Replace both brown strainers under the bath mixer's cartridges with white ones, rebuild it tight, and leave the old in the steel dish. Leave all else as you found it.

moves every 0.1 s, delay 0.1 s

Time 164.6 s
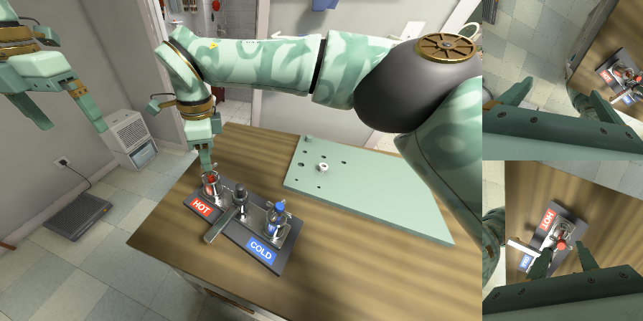C544 R479573324500600499484501599050e545518294 L416546322500600501600500491110e375514266

R501528499
R500522500
R500510500
R500502499
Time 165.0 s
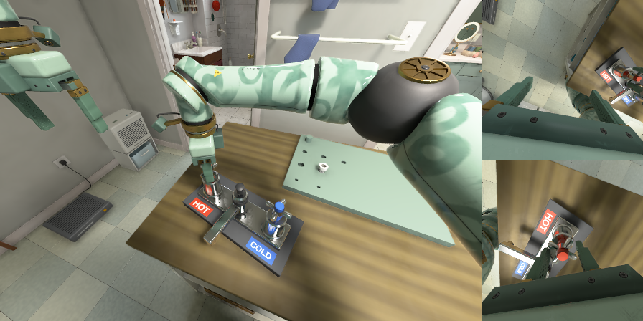C544 R479583323500600500484500599050e547523296 L416546322500600501600500491110e375514266

hold
hold
R500499500500500500460
R500499499500500500460
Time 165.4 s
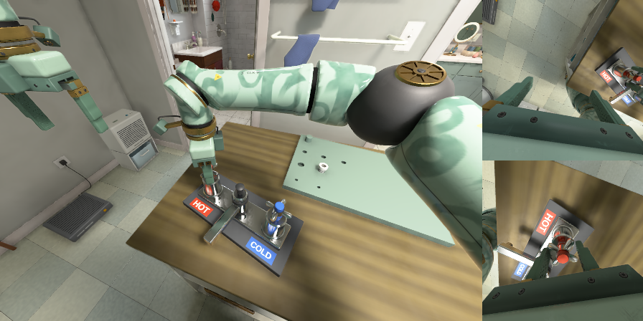C544 R479584323500600500484500599050e547524296 L416546322500600501600500491110e375514266

R500499499500500500460
R500499499500500500490
R500499499500500500490
R500499499500500500490
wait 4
R500495499
R500489499
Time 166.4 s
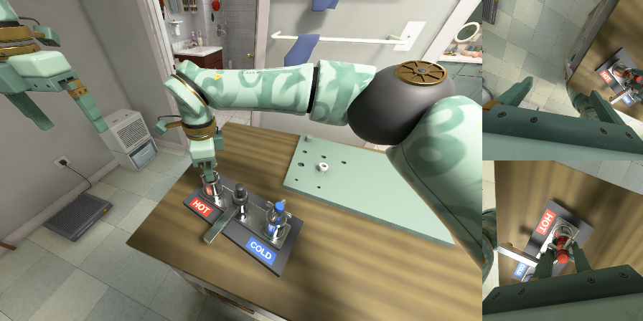C544 R479584323500600500484500599034e547524296 L416546322500600501600500491110e375514266

R500477499
R501467499
R506474498
R513483498
